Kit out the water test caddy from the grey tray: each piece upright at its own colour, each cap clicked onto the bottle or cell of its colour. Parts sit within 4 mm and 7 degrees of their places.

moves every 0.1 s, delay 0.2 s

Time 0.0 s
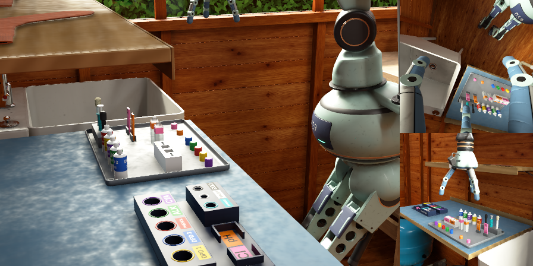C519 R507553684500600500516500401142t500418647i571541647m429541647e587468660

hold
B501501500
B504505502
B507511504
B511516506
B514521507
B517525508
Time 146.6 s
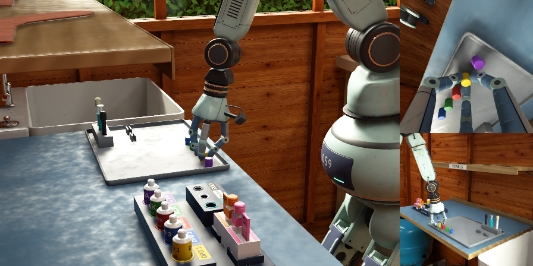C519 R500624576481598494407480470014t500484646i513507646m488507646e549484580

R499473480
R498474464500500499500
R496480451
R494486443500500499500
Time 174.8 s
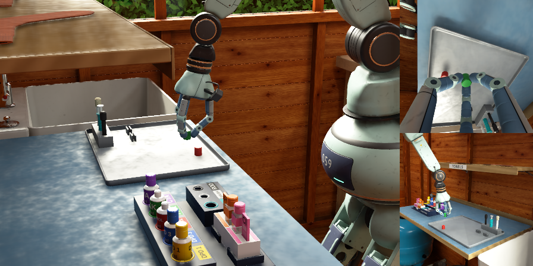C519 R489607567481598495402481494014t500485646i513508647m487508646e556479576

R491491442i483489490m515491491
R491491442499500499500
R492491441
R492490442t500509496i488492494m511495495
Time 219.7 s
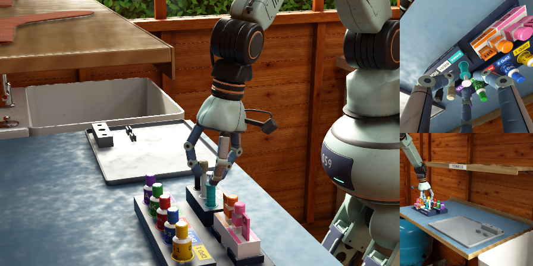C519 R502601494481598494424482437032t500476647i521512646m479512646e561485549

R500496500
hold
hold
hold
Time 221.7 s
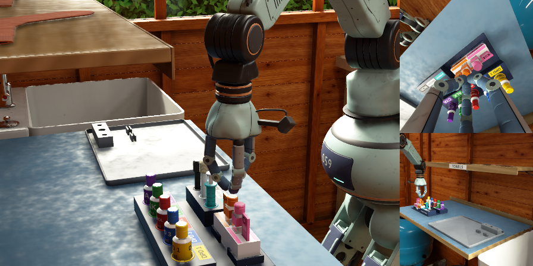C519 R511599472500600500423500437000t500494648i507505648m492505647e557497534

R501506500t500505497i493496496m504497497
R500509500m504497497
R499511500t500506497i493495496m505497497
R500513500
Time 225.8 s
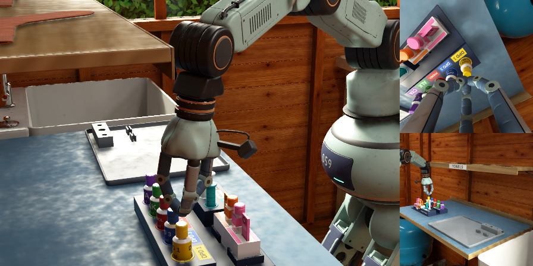C519 R489600450488599496423488437000t500496646i504505646m494504645e549522520

Rt500505497i492494495m508496496
R500501500t500501498i497497498m503499498
R500504499500500501500i497498498m503500498
R500507499t500502498m503499498
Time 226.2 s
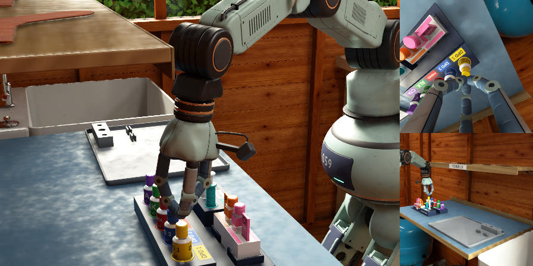C519 R489600450487599496423488437000t500494646i505505647m493505646e549522520

R500510500
R499511500
R499512500
R500517500t500513493i483489488m517491489
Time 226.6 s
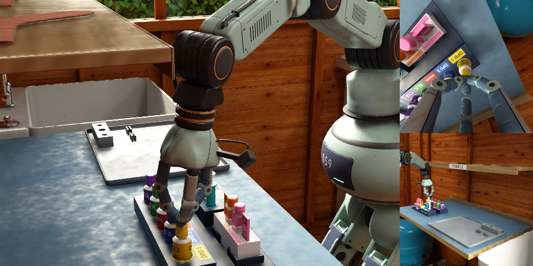C519 R489603450487599496424487437000t500494645i505506646m492505646e549523520

R499517500t500523485i471482474m529484475
R499515500t500528479i466478465m535480466
R499509500t500527480i467477466m534480467
R498501501i467477467
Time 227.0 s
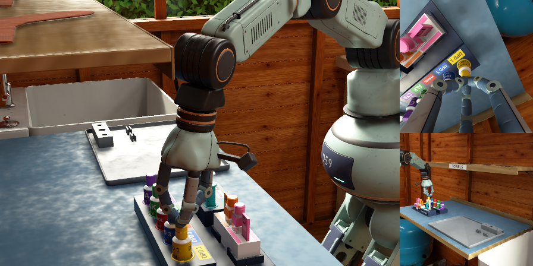C519 R490604450486599495424486437000t500497644i503506645m493504645e549523520

R498491504
R497482509t500498503i501496502m501499502
R494483520
R491492528t500500502m503498501
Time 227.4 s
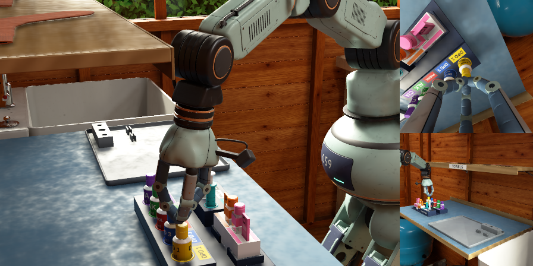C519 R489600452487599496424487437000t500496645i503506646m492504646e549520521

R492502526t500510495i488490492m513493492
R494507519t500522486i474483478m527485479
R497506510t500526482i469480472m532483473
Rt500531476i464477462m537480463
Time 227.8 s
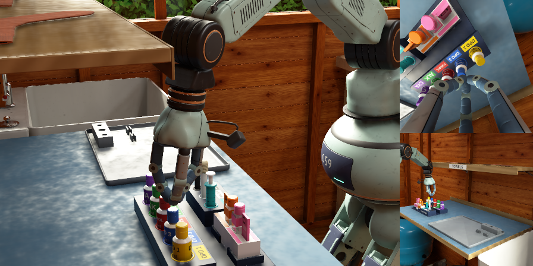C519 R486600462487599496423487437000t500495647i504505647m493503647e548512528

Rt500525482i470480471m531483472
Rt500519487i477484480m525487480
R500501500t500512492i484488488m518492488
R500504500t500506496i492493494m509497494
R500507500t500502498i497497497m504500497
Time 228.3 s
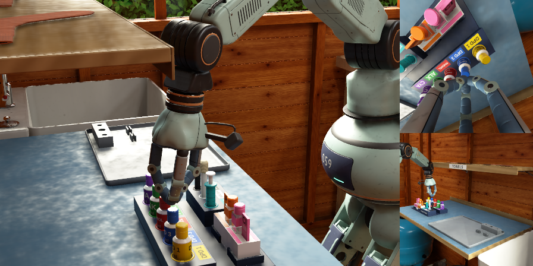C519 R485600463487599496423487437000t500495646i503505647m493503647e548512528

R500509500t500502498i497497497
R500511500
R500513500m505499498
R500517500t500513493i483488488m518491488
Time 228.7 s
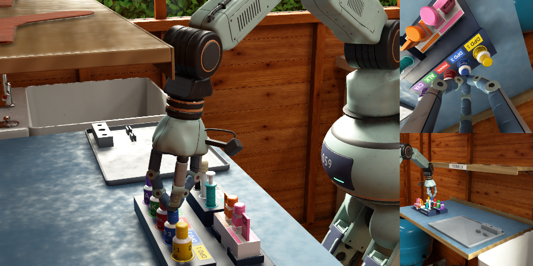C519 R485603463486599496424487437000t500494645i505506647m492504646e548513528

R499517500t500523484i471481473m530483474
R499515500501499499500t500528479i466477465m537480465
R500509500
R500501501
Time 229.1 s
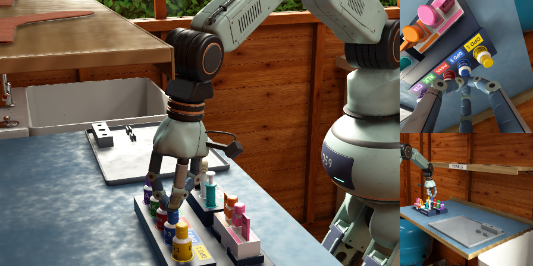C519 R485604463486599495424486437000t500497644i502506645m492504645e548514528

R499491503
R497482508t500527480m536480466
R494483519i467476466
R491493528t500528480m537480466
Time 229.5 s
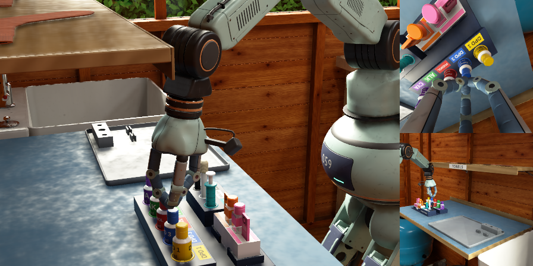C519 R485600464487599496424487436000t500497644i502506645m492503646e548511529

R492503526
R494508519i467476465m537481465
R497506510
Rt500526481i470477468m535482468
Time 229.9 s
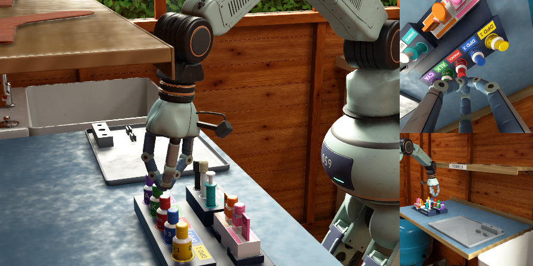C519 R482600475487599496424487436000t500497645i501507646m492502646e547506535

Rt500520486i476481477m529486477
Rt500514491i482485485m522490485
R500501500t500508495i490490492m514495492
R500503500t500501499i498495498m506500498
R500506500500501500500t500501499i498496498m505501498
R500509500m505501498
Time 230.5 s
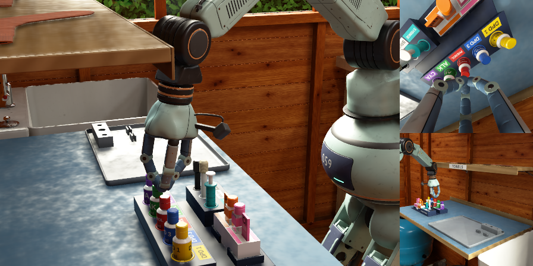C519 R481601476487599496424487436000t500495646i503506646m492503647e547506535

R500511500
R500513500
R500517500t500507496i491492493m512496493
R499517500t500518489i477483481m526487480
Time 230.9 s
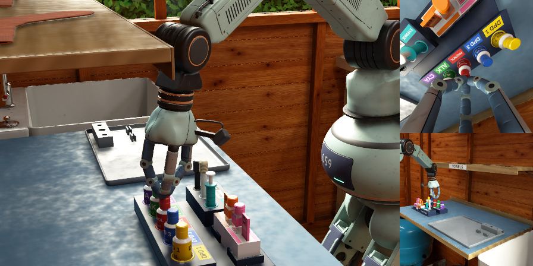C519 R481603476486599495424487437000t500495645i504507647m491504647e546507535

R499515500t500519488i475481479m528485478
R500509500t500515492i481484485m523488484
R500501501t500510495i486486490m519491489
R499490504t500506498i491489495m514494494
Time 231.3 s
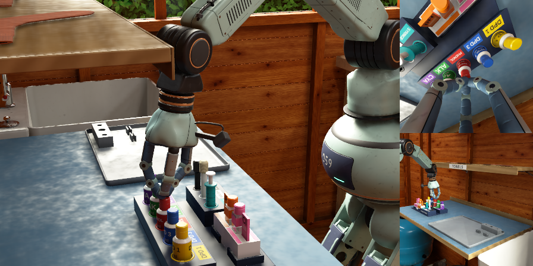C519 R481604476486599495424486437000t500498644i501508645m491504646e546507535

R497482508t500506498i493490495m512495494
R494484519t500508497i491489494m514494493
R492494528t500510495i489488492m515493491
R492503526i488488491m516492491
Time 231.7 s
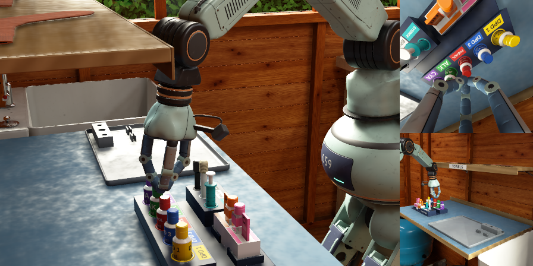C519 R480599478487599496423487437000t500496646i503507647m491503647e547503538

R494507519t500511494i487487490m517492490
R497506509t500512493i486487489m519491488
R499502503t500513493i485486488
Rt500507496i492491494m512495493
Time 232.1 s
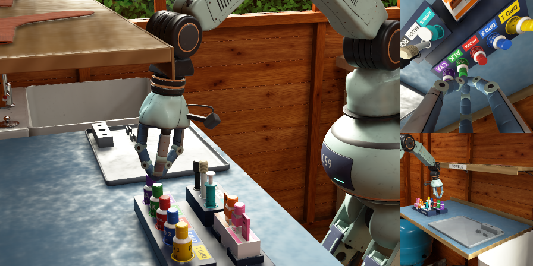C519 R477600489487599496423487437000t500496646i502507647m491503648e546501542

Rt500503498i497494497m507498496
Rt500502498
R500503499i497494497m507499496
R500506499
R500509500m507499497
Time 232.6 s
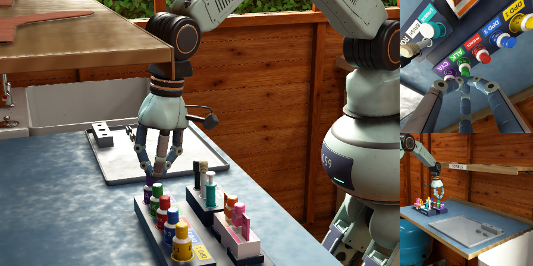C519 R477601489487599496423487437000t500494646i503506647m491503647e545501542

R500511500
R500513500
R501517500t500513493i484487487m520490487
R500517500t500520488i476482479m529485478
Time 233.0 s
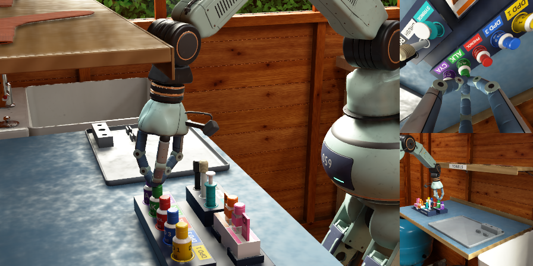C519 R477603488486599495424486437000t500495645i503507646m491504647e545502541

R500515501t500518489i478482481m527486480
R500509500t500512493i484484487m522489485
R500501501t500508496i489486492m517492490
R499491503t500504499i494489496m512495494
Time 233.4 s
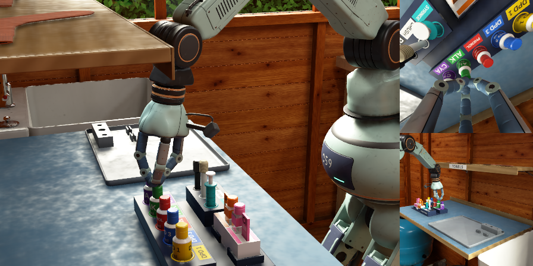C519 R477604489486599495424486437000t500498644i501508645m491503647e545502541

R497482508i495489497m512495495
R494484520i493489495m513495494
R491494529t500508496i491489493m514494492
R491503526t500509495i490489492m515494491
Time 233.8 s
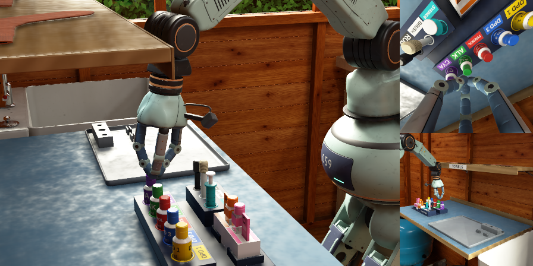C519 R476599493487599496424487437000t500495646i502507647m491503648e546499545

R493508519t500510495i489488492m516494491
R497506509t500511495i488488491m517493490
Rt500512494i487487490m518492489
Rt500505498i495491496m510497495
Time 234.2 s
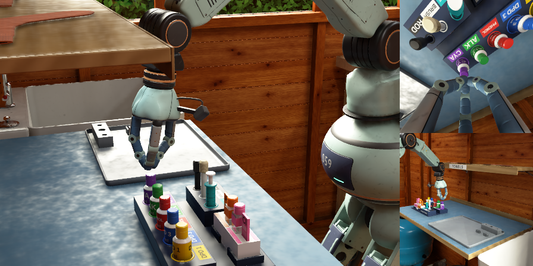C519 R473601501487599496423487437000t500496646i502507647m491502648e544498548

Rt500502499i499494498m507499497
Rm506500497
Rt500502498
Rm507499497
Rt500503498i497494497m508498497
R500502500m508498496
R500505500
R500507500
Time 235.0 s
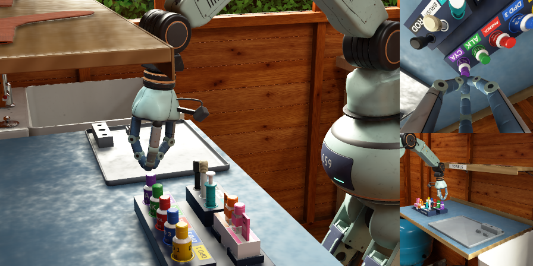C519 R473600501487599496423487437000t500494647i503507647m491503648e544498548

R500509500
R500512500m507499497
R500515500t500505497i493492495m511497494
R499518500t500517490i480484483m525488482
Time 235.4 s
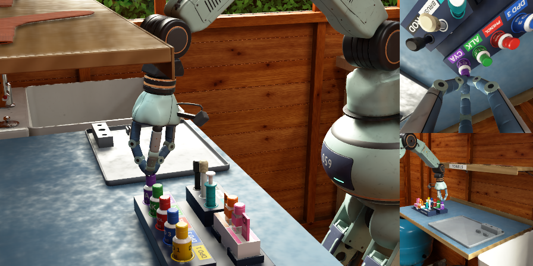C519 R473603501487599496423487437000t500495646i503507647m491503648e544499548

R499518500t500521487i474480477m530485476
R499514500t500516490i480482483m526487481
R500507500t500513493i484482486m524489484
R500500500t500514493i483480486m526488483
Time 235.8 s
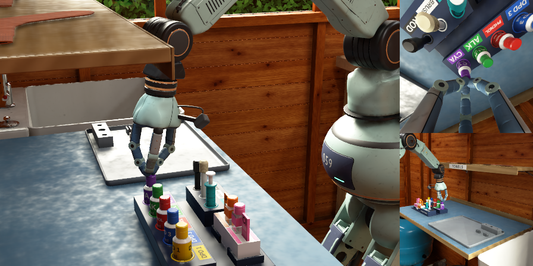C519 R473604501486599495424486437000t500499644i499509645m491503647e543499548

R500492500t500515492i482480484m527487482
R500486500t500516490i481479482m528487480
R500482500i481480482
R501486500
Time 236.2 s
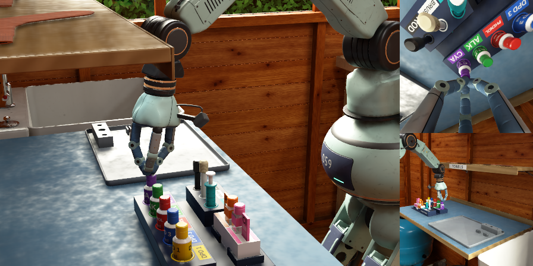C519 R473602501487599496423487437000t500498646i499508646m491502648e544498548

R500492500t500518488i480480480m529487478
R500498500t500519487i479479479m530486477
Rt500520487i478478478m531486476
Rt500519487i478479478
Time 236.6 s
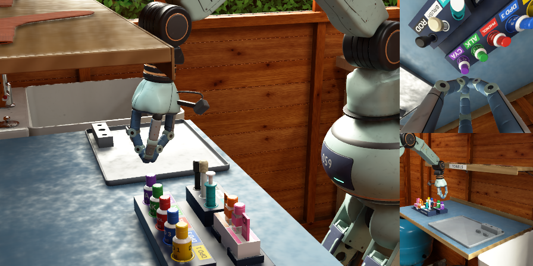C519 R473597501487599496424487437000t500498645i499508646m491502648e545496549

Rt500513491i485483486m523491484
Rt500507495i493488493m515495491
Rt500500499i501493499m507500497
R501498500t500500499i499497499m506501497
R503489500t500494500i505501500m500505498
R509480500t500483501i515507501m490510500
R522478501t500476501i521510501m485513500
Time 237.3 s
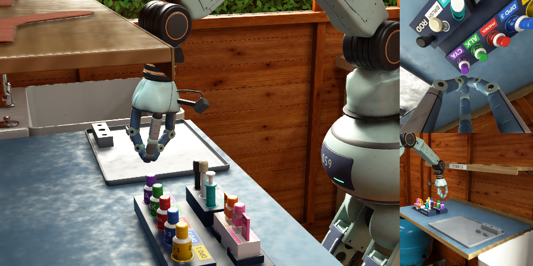C519 R474595501487599496423487437001t500494645i502509646m489503647e546495549

R534481501i519506500
R543485501t500491500
R546490501m497502500
R547494501i502500500m499500499
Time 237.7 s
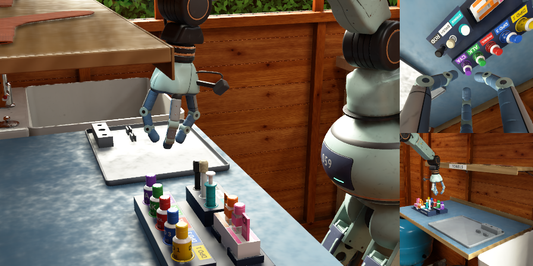C519 R487587502486599496424487437040t500471646i522515647m476515647e556486553

R545496502i501499500
R541496502
R537497501t500501500
R530498500i500499500m501499500
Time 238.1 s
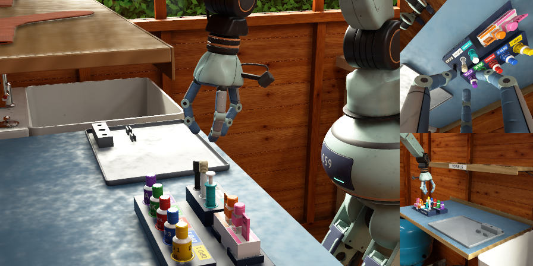C519 R507584502486599496424487437042t500471647i525515646m475515647e568477558

R523498500
R512499501
hold
hold
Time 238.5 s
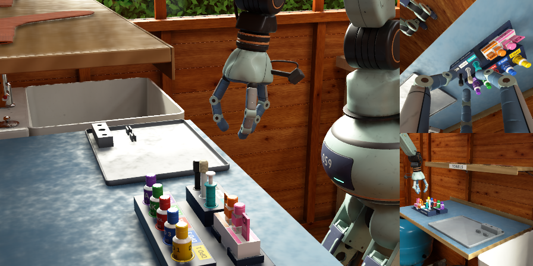C519 R517583502486599496424487437040t500472647i525514646m476514646e573474561

hold
hold
hold
hold
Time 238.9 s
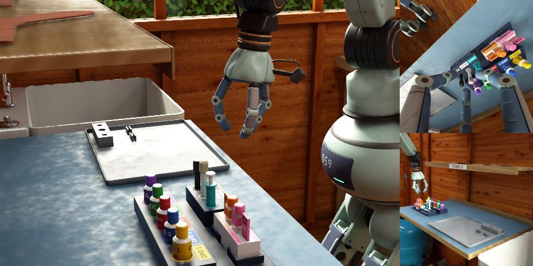C519 R517583503487599496423487437040t500472646i525514646m476514646e573474561

hold
hold
hold
hold
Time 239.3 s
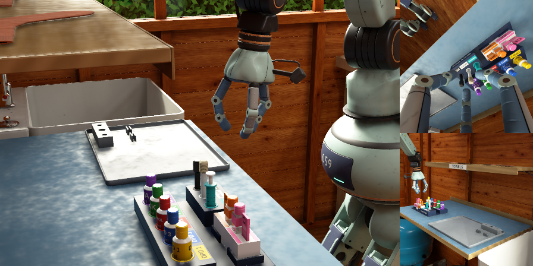C519 R517583503487599496423487437040t500472646i525514646m476514646e573475561

hold
hold
hold
hold
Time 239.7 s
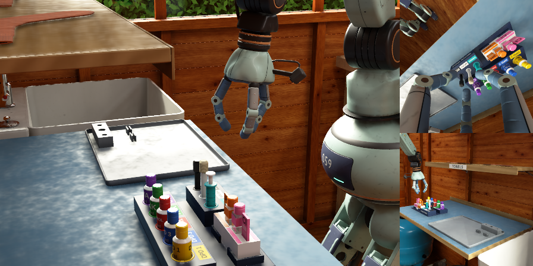C519 R517583503487599496423487437040t500472646i525514646m476514646e573475561

done
